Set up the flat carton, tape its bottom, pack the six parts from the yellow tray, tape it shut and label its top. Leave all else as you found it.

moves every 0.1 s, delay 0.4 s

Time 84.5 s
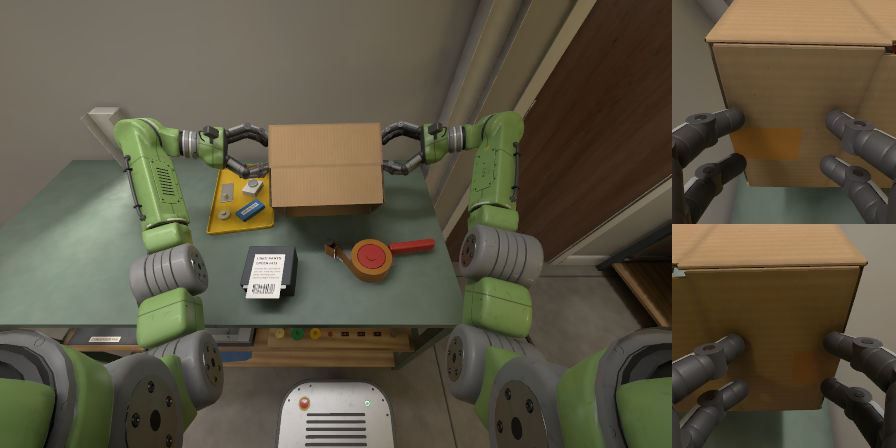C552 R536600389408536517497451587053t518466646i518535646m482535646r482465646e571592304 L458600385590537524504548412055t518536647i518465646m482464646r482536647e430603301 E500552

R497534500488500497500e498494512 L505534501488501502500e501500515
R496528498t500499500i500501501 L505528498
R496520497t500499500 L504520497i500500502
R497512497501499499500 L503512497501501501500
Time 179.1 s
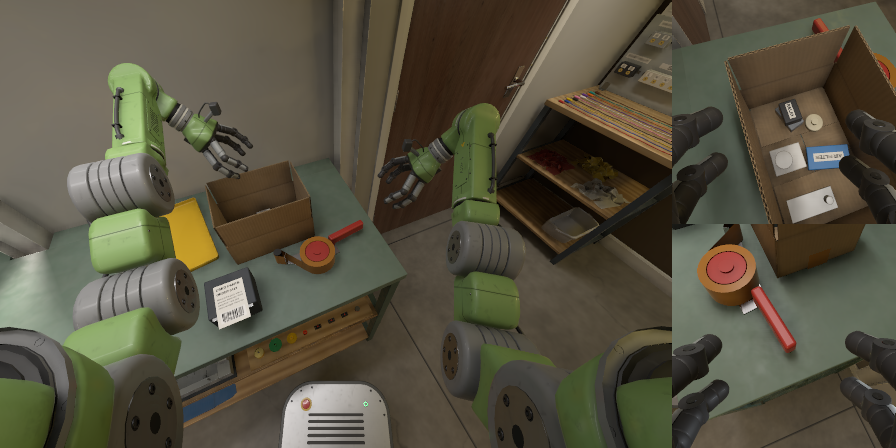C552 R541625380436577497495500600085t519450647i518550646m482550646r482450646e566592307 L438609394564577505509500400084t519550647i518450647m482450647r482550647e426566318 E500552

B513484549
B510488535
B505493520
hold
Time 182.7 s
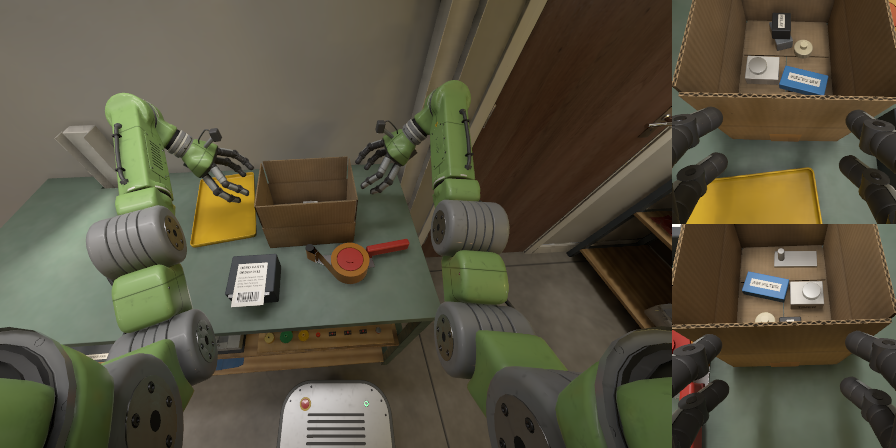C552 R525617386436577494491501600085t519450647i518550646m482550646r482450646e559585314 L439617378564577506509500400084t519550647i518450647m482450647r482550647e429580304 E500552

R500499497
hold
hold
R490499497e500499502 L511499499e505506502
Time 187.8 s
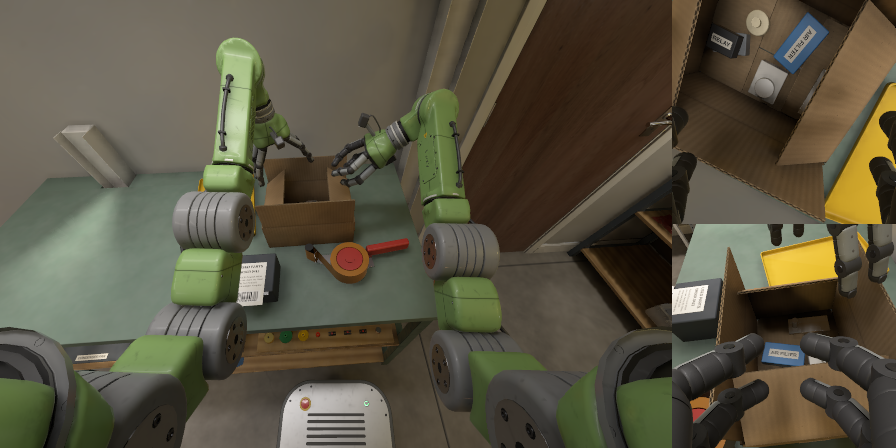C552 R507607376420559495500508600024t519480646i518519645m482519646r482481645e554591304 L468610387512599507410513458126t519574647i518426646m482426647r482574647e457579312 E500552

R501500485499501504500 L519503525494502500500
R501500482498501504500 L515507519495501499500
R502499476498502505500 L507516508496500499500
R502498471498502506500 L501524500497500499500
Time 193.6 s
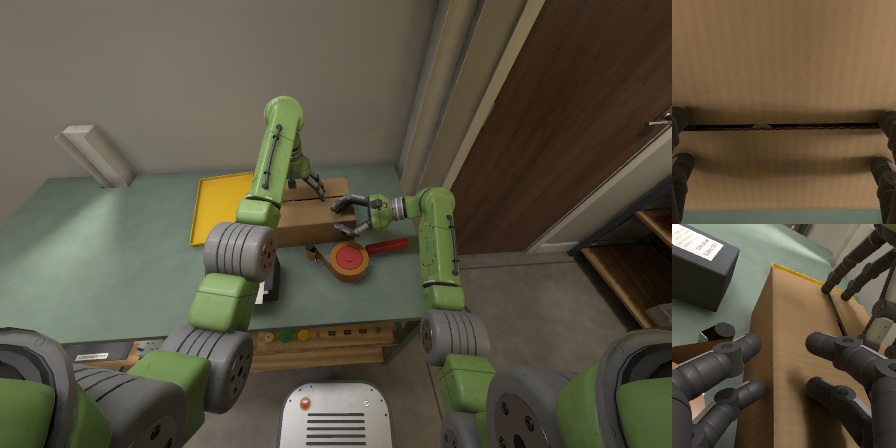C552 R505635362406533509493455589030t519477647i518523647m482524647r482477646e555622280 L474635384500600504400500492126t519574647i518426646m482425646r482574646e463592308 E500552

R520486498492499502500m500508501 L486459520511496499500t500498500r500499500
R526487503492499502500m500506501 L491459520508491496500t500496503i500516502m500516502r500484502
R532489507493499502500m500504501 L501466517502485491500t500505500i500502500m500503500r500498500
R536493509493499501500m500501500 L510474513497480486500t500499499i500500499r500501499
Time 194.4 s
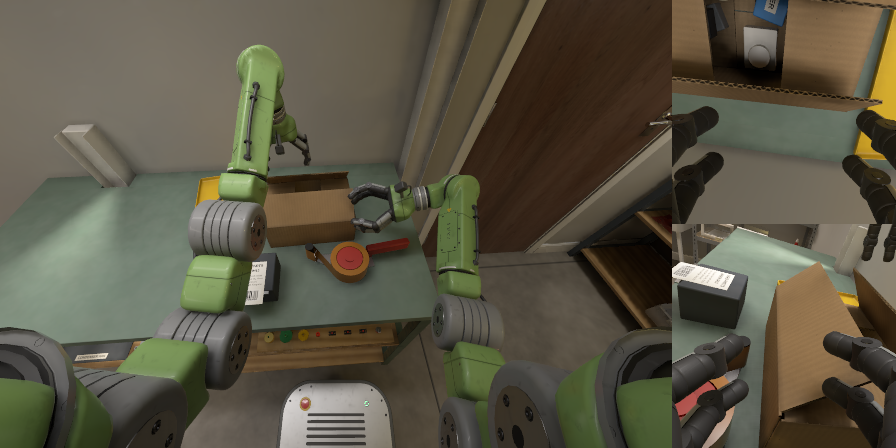C552 R519625360405530501493473596054t519465647i518535647m482537646r482465646e561615285 L469609396503598522403508479095t518559648i518447648m482448647r482552648e460580312 E500552

R533513511501502486500 L516497508492474482500e494496509
R533514511502502485500 L516500509492474482500e494498506
R532514512502502484500 L516499509492475481500
R532514512501502484500 L516500508492475481500
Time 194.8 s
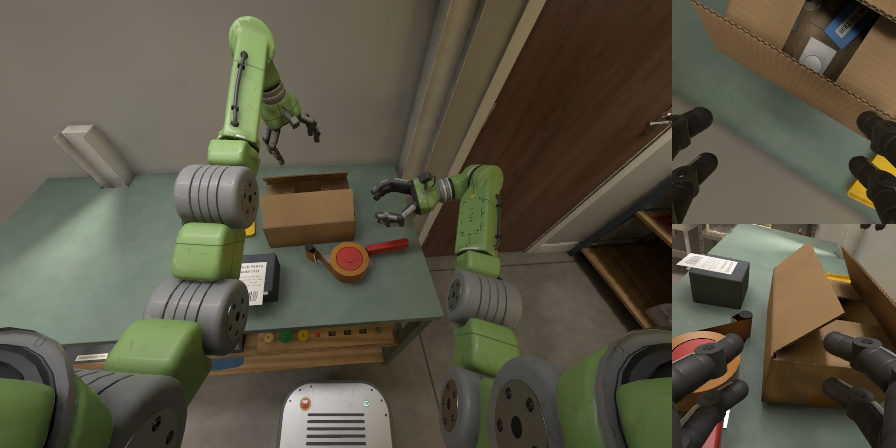C552 R534627365407536499491479597054t519465647i518535647m482536646r482465646e568609292 L476603401521597515422526444099t518558646i518443646m482442647r482558646e458570319 E500552

R533514512501502485500 L517500508492475482500
R533514511502502485500 L517501508492475482500
R533514511502502484500 L517501508492475482500
R532515511501502484500 L517501507492475482500
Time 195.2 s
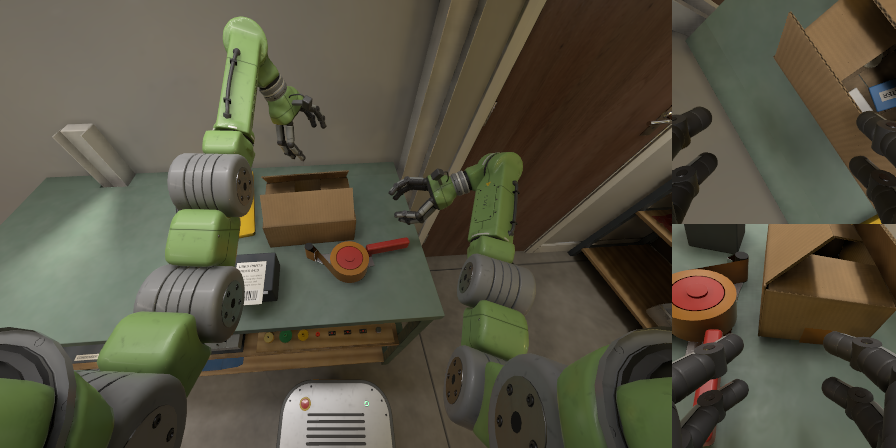C552 R549632371416555502489480597054t519465647i518535647m482536646r482465646e573604297 L484601405541590515458533416099t518558646i518442647m482442647r482558647e456567322 E500552

R531515512501502484500 L517501507492475482500
R531515512502502484500 L517501508492475481500
R532514512502502484500 L518500508492475481500
R530513511502502486500 L516499507492476483500
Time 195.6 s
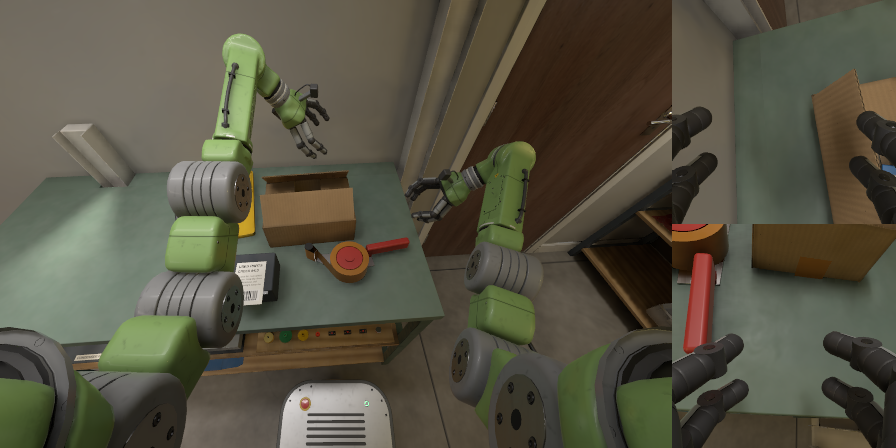C552 R564639376430572505487481597054t519465647i518535647m482536646r482465646e577602302 L492601410557579523501527404099t518558646i518442647m482442647r482558647e455571320 E500552

R518508506502501491500 L509498503495485490500
L503499500
R499499499
R498499499500500499500
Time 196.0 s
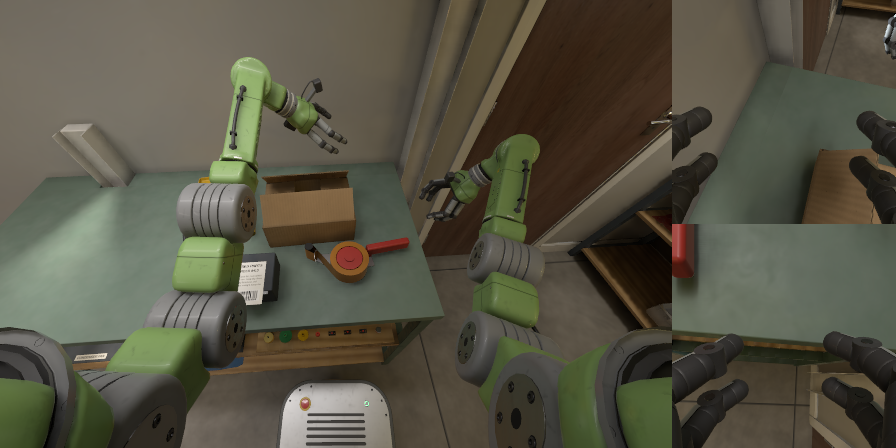C552 R579647382448585507485483597054t519465647i518535647m482536646r482465646e580602307 L501601414566566537542508410099t518558646i518442647m482442647r482558647e456579316 E500552

L498499498
hold
hold
hold
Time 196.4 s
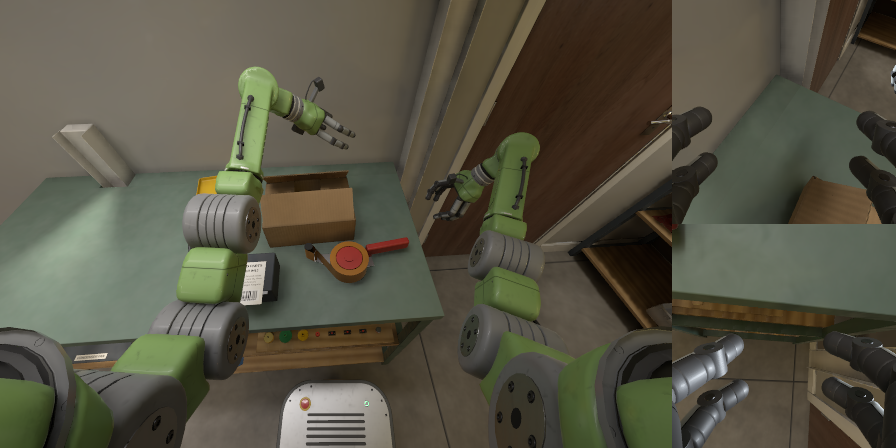C552 R584649384455589509485482597054t519465647i518535647m482536646r482465646e581603308 L503601416566562543555500416099t518558646i518442647m482442647r482558647e457581314 E500552

hold
R498498497 L498500499
hold
hold
hold
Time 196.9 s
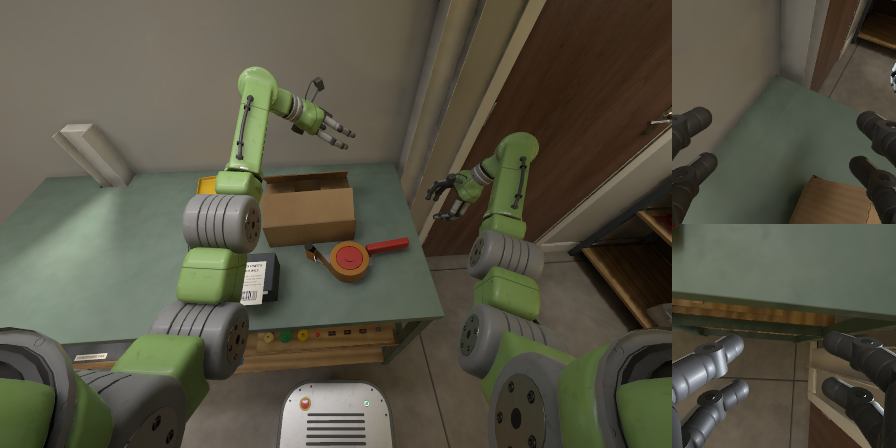C552 R584649384456589509484483597054t519465647i518535647m482536646r482465646e581603308 L503601416566562543554500416099t518558646i518442647m482442647r482558647e457581314 E500552

R499497499 L500497498
R499491498e500491502 L500491498e500492501
R499482498e500483501 L499482498e500483501
R499475498e500477502 L498475498e500477502
R499472498e501475502 L498473498e500475502
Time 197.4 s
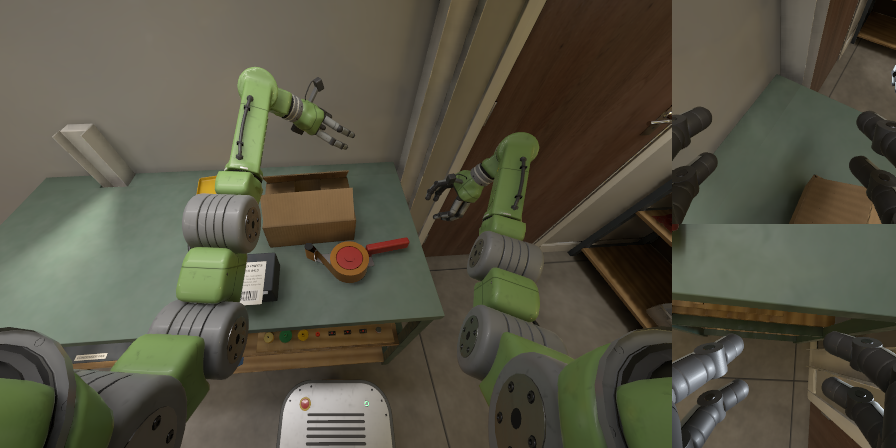C552 R584649384456589509484483597054t519465647i518535647m482536646r482465646e580603308 L503601416566562542554500416099t518558646i518442647m482442647r482558647e457581314 E500552

R499474498e500475502 L499475498e500476502
R499476499e500476502 L499477498e500476502
R499478499e500477502 L499479499e500477502
R499480499e500479502 L499481499e500479501
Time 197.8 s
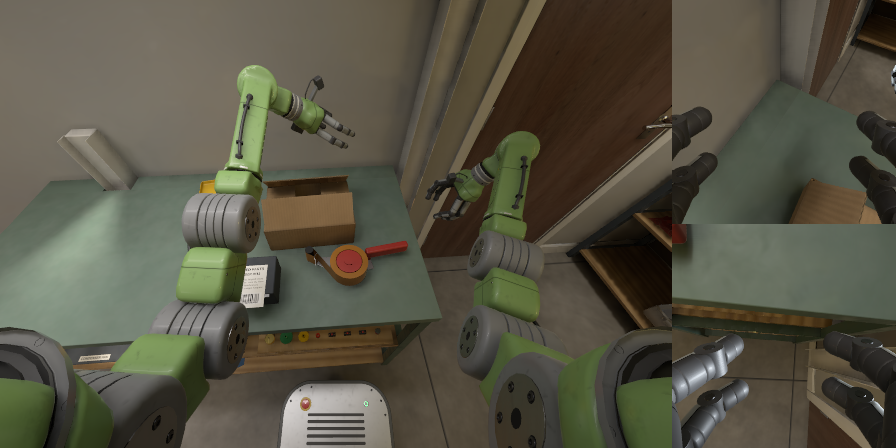C552 R584648383456589509484483597054t519465647i518535647m482536646r482465646e580602308 L503600416566562543554500416099t518558646i518442647m482442647r482558647e457581314 E500552

R499487498e500485501 L499488498e500485501
L499495498
hold
hold
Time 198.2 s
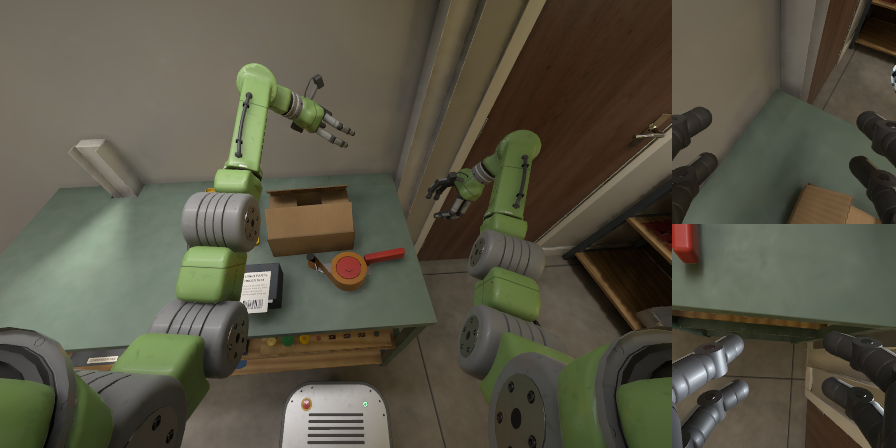C552 R584647384456589509484483597054t519465647i518535647m482536646r482465646e580602308 L503600416566562543554500416099t518558646i518442647m482442647r482558647e457581314 E500552

hold
hold
B498501500
B491507502
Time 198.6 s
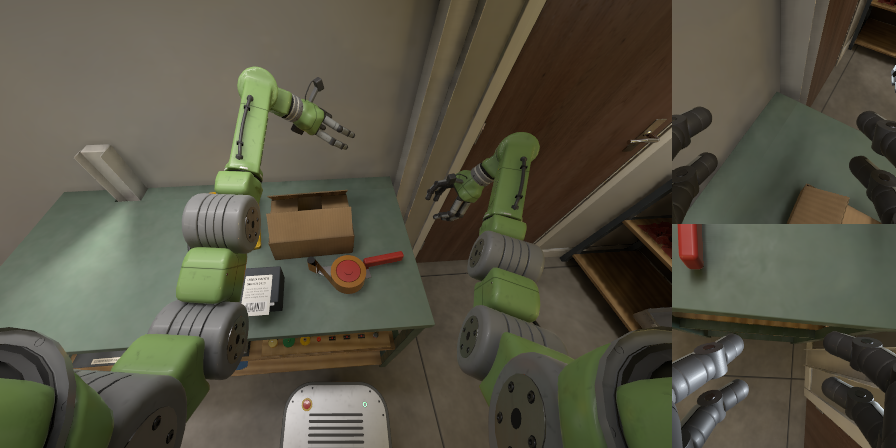C552 R584649384456589509484483597054t519465647i518535647m482536646r482465646e580603308 L503601416566562542554500416099t518558646i518442647m482442647r482558647e457581314 E500552

B481515505
B470524507
B461531509
L494495493501500499500 B455535511
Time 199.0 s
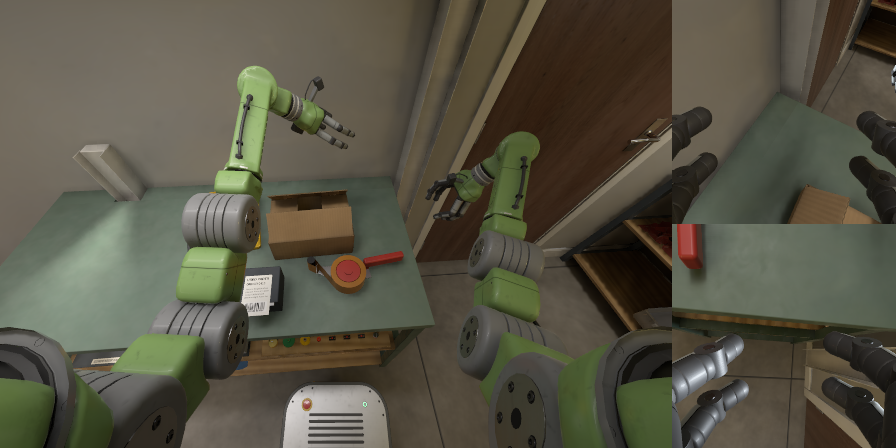C552 R584649383456589509484483597054t519465647i518535647m482536646r482465646e580602307 L503601416566562542554500416099t518558646i518442647m482442647r482558647e457581313 E500552

L497497495 B453537512
B454536511
B457533510
B465527509
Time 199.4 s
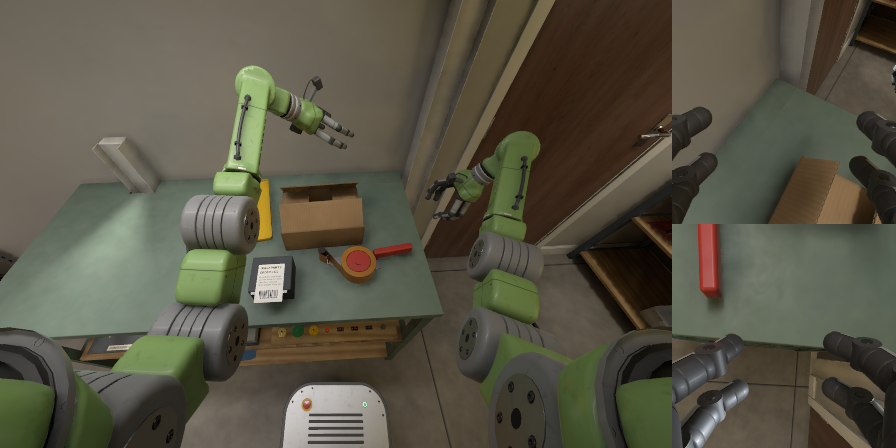C553 R583649382455589508484483597054t519465647i518535647m482536646r482465646e578603305 L502601414566562542554500416099t518558646i518442647m482442647r482558647e455581311 E500552

B474520507
B485512504
hold
hold
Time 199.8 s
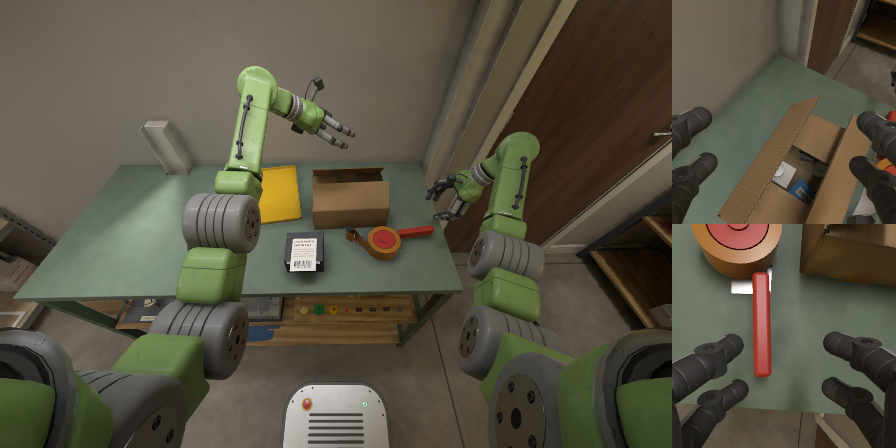C552 R585648384456589509484483597054t519465647i518535647m482536646r482465646e582603309 L504600416566561543554500416099t518558646i518442647m482442647r482558647e459581315 E500552

hold
hold
hold
hold
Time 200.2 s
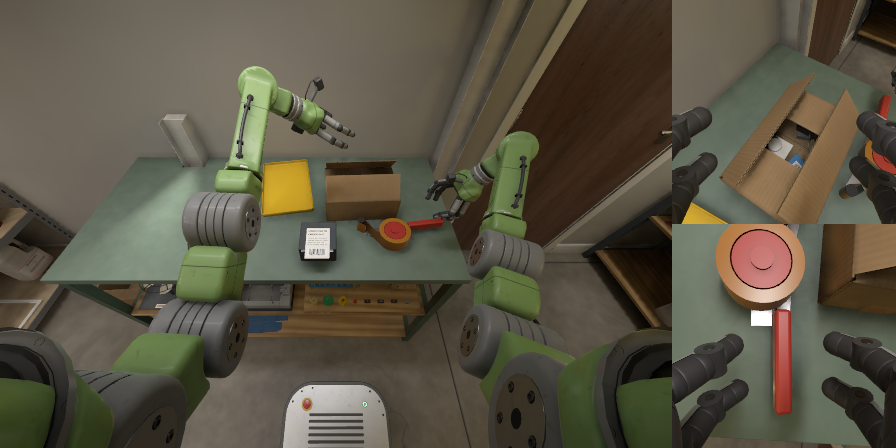C552 R585648385456589509484483597054t519465647i518535647m482536646r482465646e582602310 L504600417566561543554500416099t518558646i518442647m482442647r482558647e459581316 E500552

hold
hold
hold
hold
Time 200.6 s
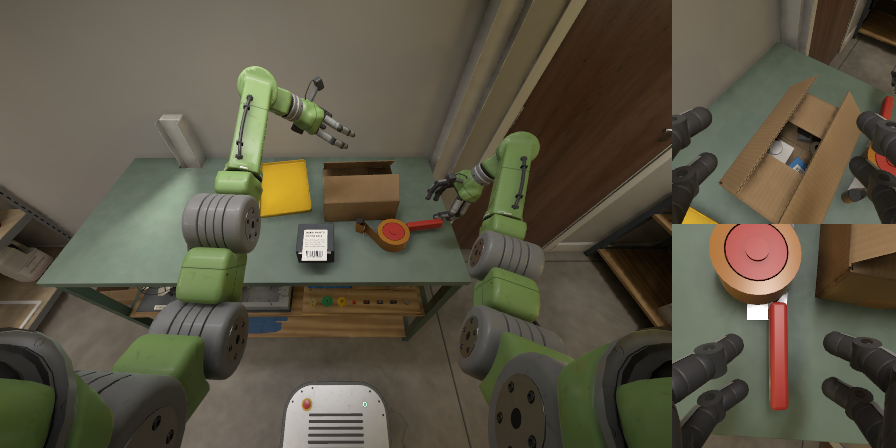C553 R584649383455589508484483597054t519465647i518535647m482536646r482465646e580602307 L503601415566562543554500416099t518558646i518442647m482442647r482558647e456581312 E500552

R499515499
R498527498
R498520498
R499505499
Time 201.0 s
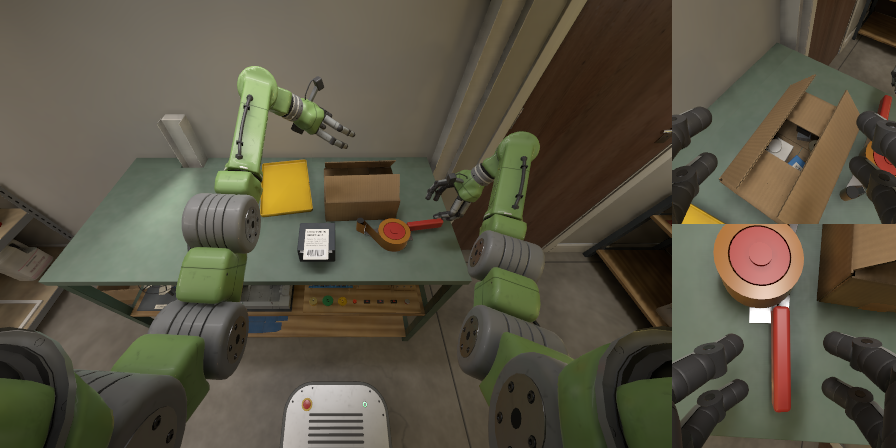C552 R584648384456589509484483597054t519465647i518535647m482536646r482465646e581602308 L503601416566562543554500416099t518558646i518442647m482442647r482558647e457581314 E500552

hold
hold
R489519500t500505500i500495500m500495500r500505500
R481537501
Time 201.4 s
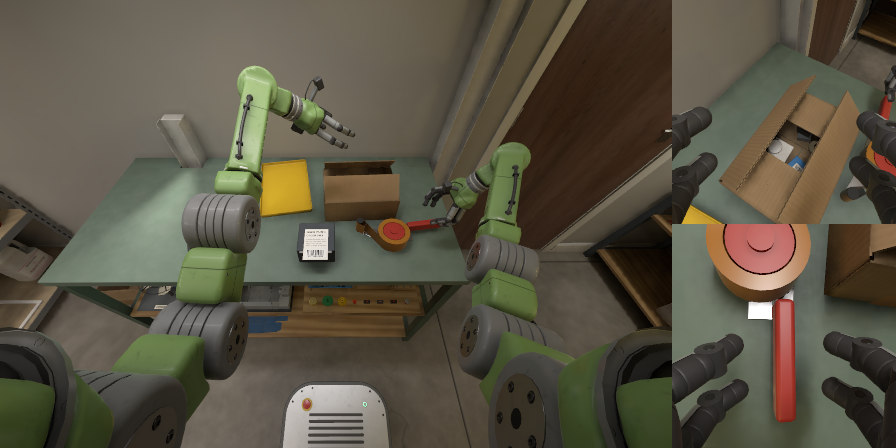C552 R584656384455589508484483597054t519465647i518535647m482536646r482465646e580606307 L503601416566562543554500416099t518558646i518442647m482442647r482558647e457581313 E500552

R480539501t500505500i500495500m500495500r500505500
R484529502t500505500i500495500m500495500r500505500
R488520501t500505500i500495500m500495500r500505500
R491513500t500505500i500495500m500495500r500505500
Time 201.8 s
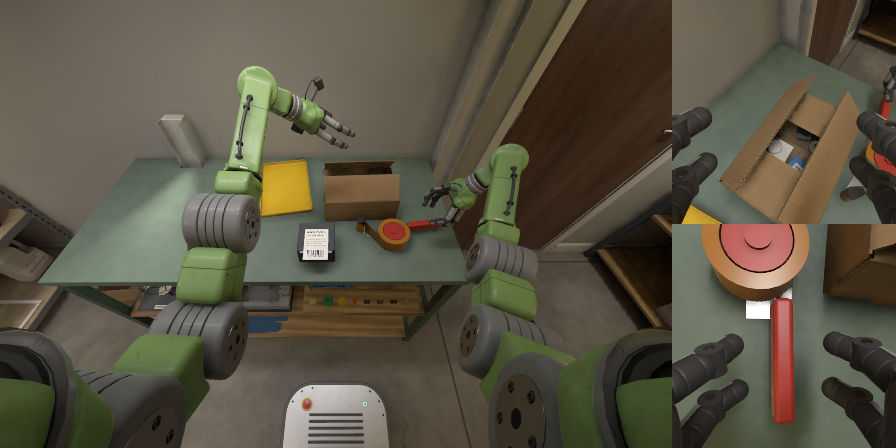C552 R583659384456589509484483597053t519466647i518535647m482535646r482466646e579607308 L503601416566562543554500416099t518558646i518442647m482442647r482558647e457581314 E500552

R495506499t500505500i500495500m500495500r500505500
R498501498t500505500i500495500m500495500r500504500
R499499498t500505500i500495500m500495500r500504500
Rt500505500i500495500m500495500r500504500
